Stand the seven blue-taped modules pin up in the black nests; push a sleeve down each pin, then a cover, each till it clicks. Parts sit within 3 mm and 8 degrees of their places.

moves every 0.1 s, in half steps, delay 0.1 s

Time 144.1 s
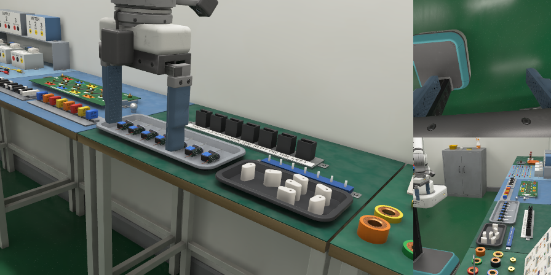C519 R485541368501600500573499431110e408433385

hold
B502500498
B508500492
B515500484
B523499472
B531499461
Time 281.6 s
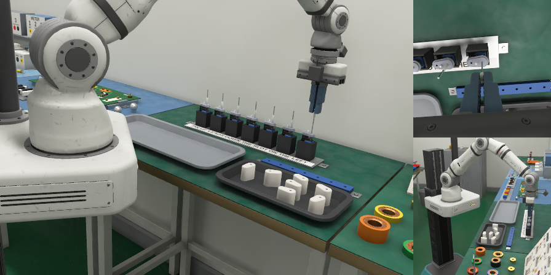C519 R575568507500600500578500438004e507461466

R500524500
R499538498
R500544500
R497540499
R498530501
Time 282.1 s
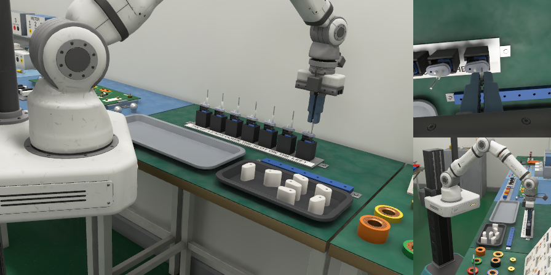C519 R575576507500600500578500438004e509464467

R500522500
R500520500
R500512500
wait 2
R499508498
R499504498499500503510
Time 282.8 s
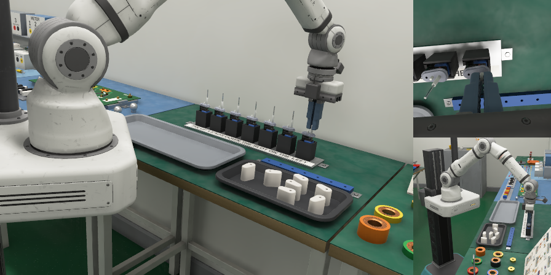C519 R575579508501600500578499438004e511466468

R499502498499500503509
R500502500500500500500
hold
hold
R500498500
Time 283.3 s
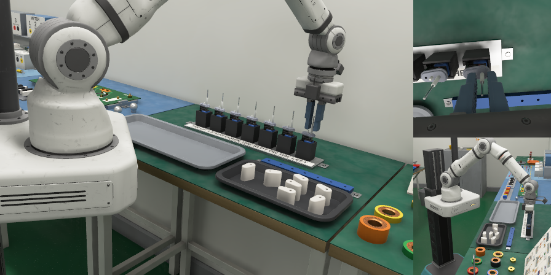C519 R575579507500600500579500438013e511467468

hold
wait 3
R500488500
R500472500
R499444498
R496426488500502500534
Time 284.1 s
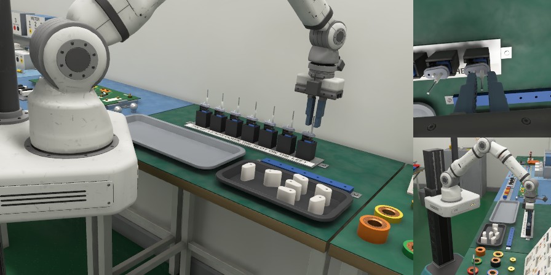C519 R575576507500600500579500438013e510465468

R486428457500508500500
R475448423500514500500
R468478397500518500500
R464504390500520500500
R466534394498520501500
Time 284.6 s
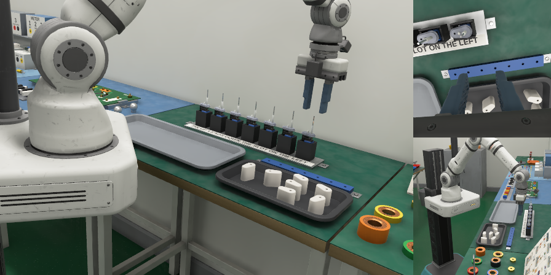C519 R570563491501600500572500431038e502453458

R468554402498518501500
R469570408498518501500
R472578413500516500500
R476574425500514500500
R479566436500512500500
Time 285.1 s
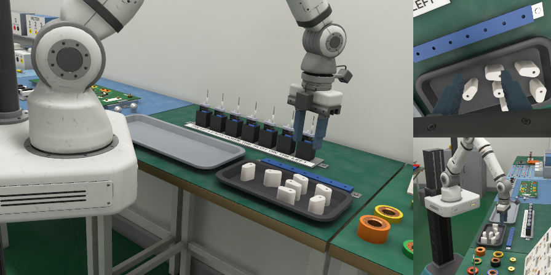C519 R563579467500600500560500420047e503450448

R487550459
R490534478498504501500
R496516493
hold
hold
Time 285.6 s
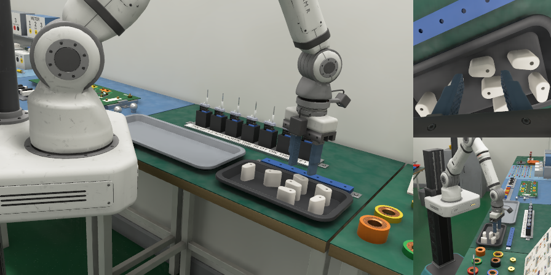C519 R560589460500600500556500417047e508454445

hold
R501512502
R501524502
R501534502
R501532502
R500526500
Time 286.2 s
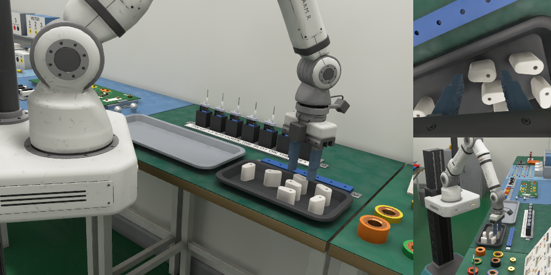C519 R560593460500600500556500417047e511456446

R500518500
R500510500
hold
hold
R500498500500500500485
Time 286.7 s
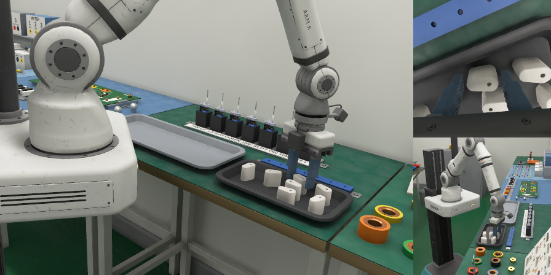C519 R560597460500600500556500417047e513459447

hold
R500500500
hold
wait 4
R499480498
R501456502
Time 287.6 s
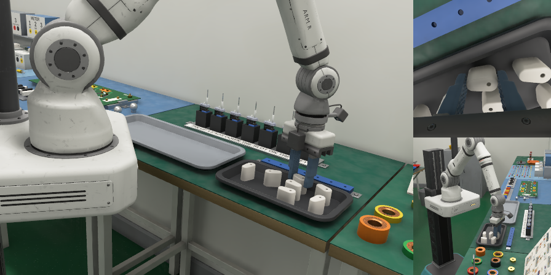C519 R560597460500600500556500417037e513459447

R504424516502498499500
R509404534500494500500
R517400557500490500500
R521408573500486500500
R524420587500484500500
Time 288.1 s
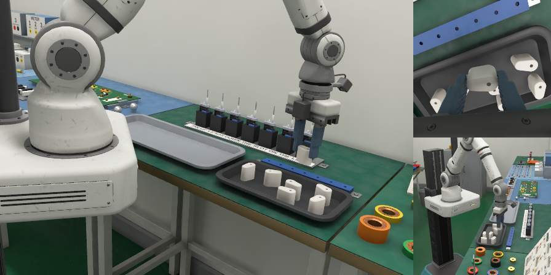C519 R562578466500600500559500419037e503450447

R525428593500482500500
R529442600500482500500
R530458607500480500500
R533480612500480500500
R529496609500480500500
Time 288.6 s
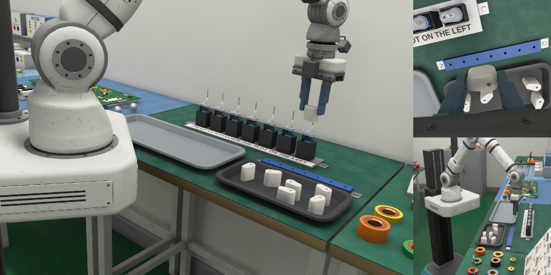C519 R569562490500600499571499429037e500451456

R523508585501484502500
R515514553503490501500
R508512523502496499500
hold
hold
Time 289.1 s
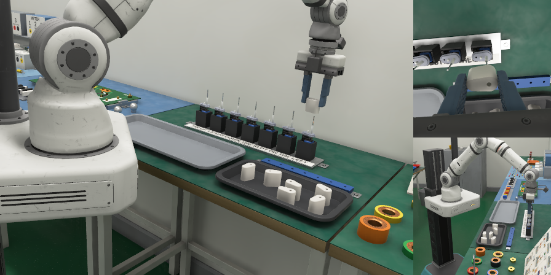C519 R574563509500600499579500438037e505459466

hold
hold
hold
R500514500
R500528500
R500544500
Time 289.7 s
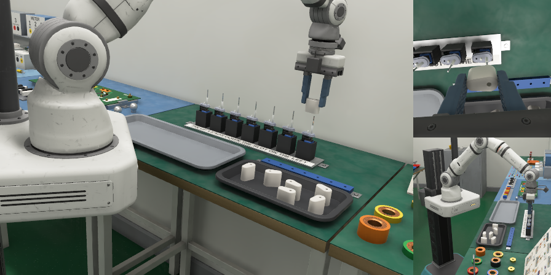C519 R574564509500600499579499438037e505459466

R500546500
R500542500
R500534500
R500528500
R500526500
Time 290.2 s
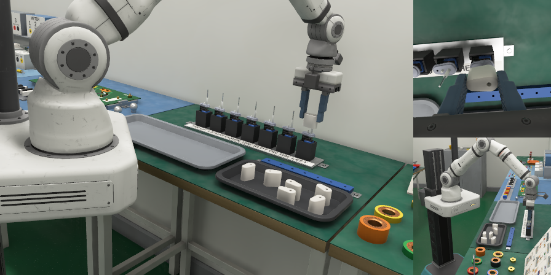C519 R574573509500600499579499438037e508464468

R500522500
R499520498
R500512500
hold
hold
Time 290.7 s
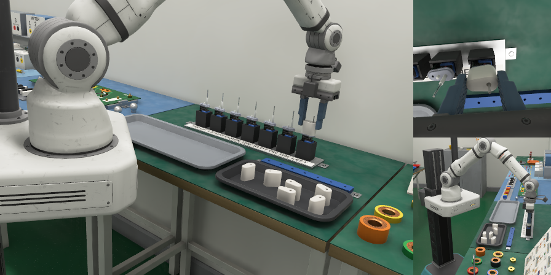C519 R574578509500600500579499438037e510466469

R500506500
R500504500500500500510
R500502500
hold
hold
hold
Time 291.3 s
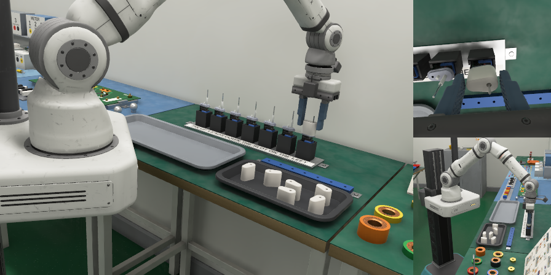C519 R574579509500600500579499438048e510466469

hold
hold
R500480500
R499458498
R496422497
R489404492500502500482
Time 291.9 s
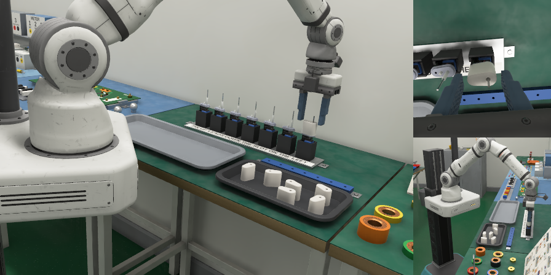C519 R574573509500600500579499438047e508464468

R463422470500504500500
R435458442500506500500
R415490425500508500500
R411508423500510500500
R415534425499510503500
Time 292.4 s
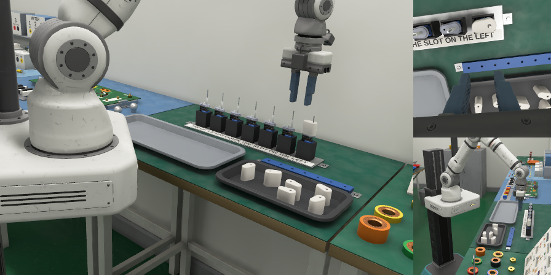C519 R560560497501600500576499435029e496449459

R421554429499508503500
R427570435498508501500
R429578440500506500500
R434582445500506500500
R440580448500506500500
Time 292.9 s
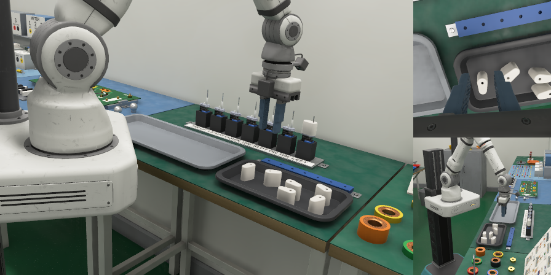C519 R541576480500600500571500430029e491444453

R457566462
R472548477500502500500
R488524490500502500500
R495508496
hold
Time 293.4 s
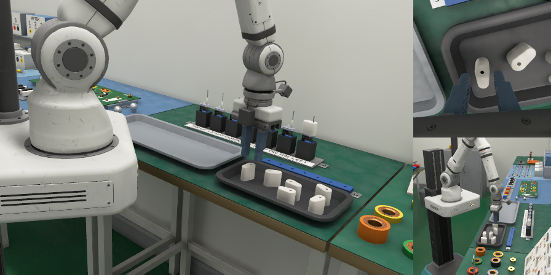C519 R533589473500600500569500427029e496447454

hold
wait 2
R501512502
R501524502
R501532502
R498532501
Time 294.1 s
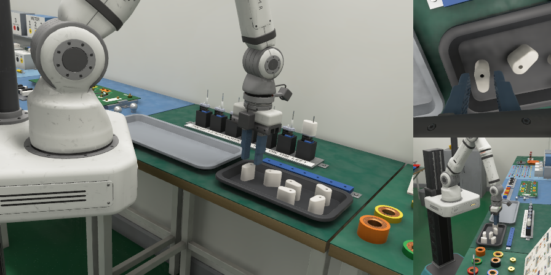C519 R533591474501600500569500427029e497449455

R497526499
R500518500
R500508500
hold
hold
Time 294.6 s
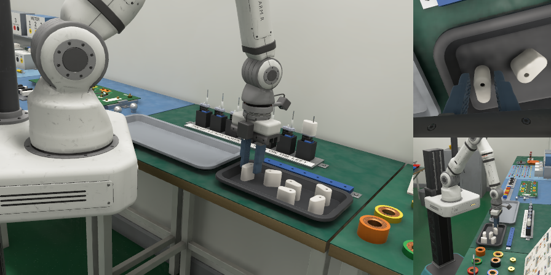C519 R533597474500600500569500427029e501452457

R500500500500500500485
hold
hold
hold
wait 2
R500488500
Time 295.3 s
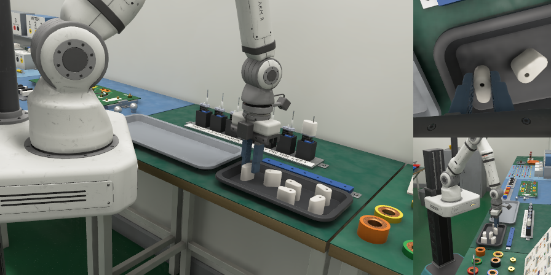C519 R533597474500600500569500427020e501452457

R500472500
R500442500
R503420505500506500500
R518406525500524500500
R535408549498546501500
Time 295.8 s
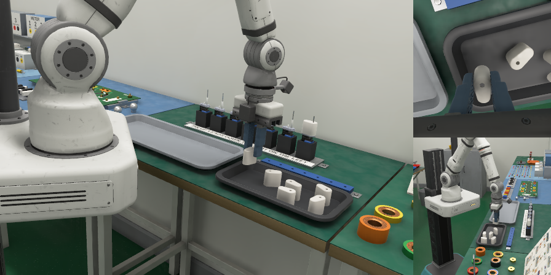C519 R534587474501600500568500426020e494446454

R551422570498564501500
R558436582500576500500
R562448587500582500500
R564454590500586500500
R566460594500586500500
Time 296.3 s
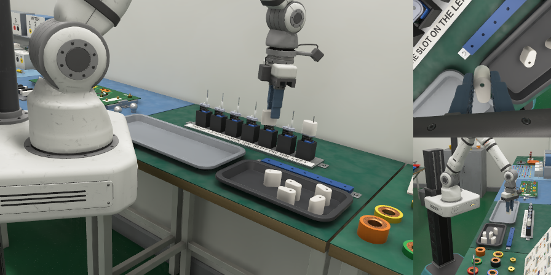C519 R547566493500600499512499401020e489444456

R566468594499588498500
R563482589499584498500
R555496577501574497500
R537508553502550499500
R520512528502528499500
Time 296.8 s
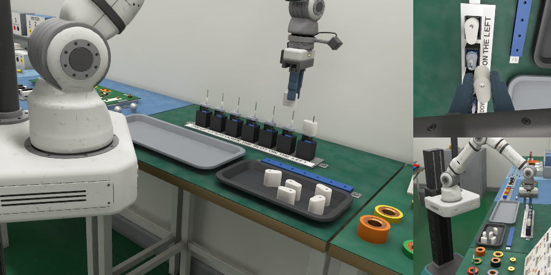C519 R562561515500600499445499416020e497454467

R507510510502512499500
R502504504
hold
hold
R500512500500502500500
R500528500
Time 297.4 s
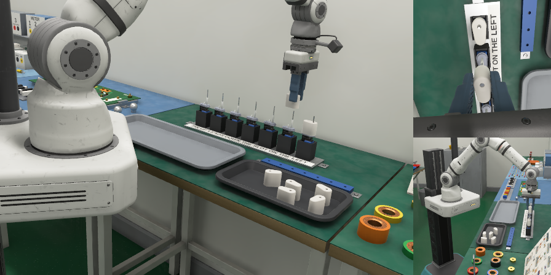C519 R564563517500600500438500421020e500457469

R500544500499502498500
R500548500
R497542499
R499534498
R499528498
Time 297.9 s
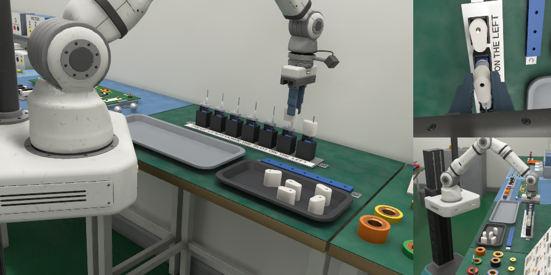C519 R564573517501600499437500422020e502461472

R500524500
R500522500
R500520500
R500514500
hold
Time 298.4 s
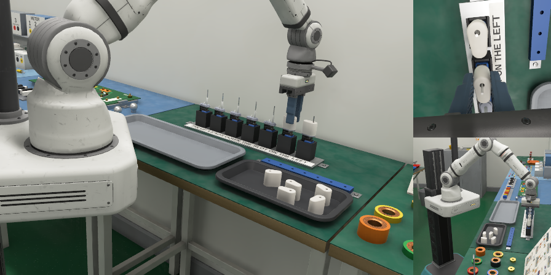C519 R564578517501600500437500422020e504463473

hold
R500506500
R500504500500500500510
R500502500
hold
hold
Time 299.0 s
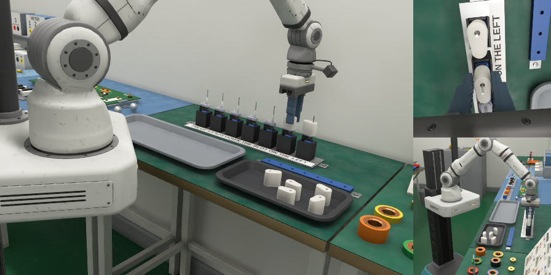C519 R564578517501600500437500422026e504463473

hold
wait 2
R500488500
R500472500
R500444500
R500424496500502500500
